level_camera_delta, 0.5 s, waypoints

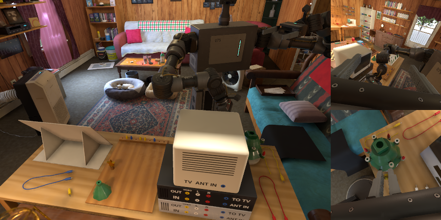R 340 624 832, 48 85 -22, -40 0 -91, 12. L 492 209 933, -95 14 -29, -29 0 96, 110. Camera 1600, -2 54 84, 100 3 0

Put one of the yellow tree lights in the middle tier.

R621503497500497500496 L500500500500500500500
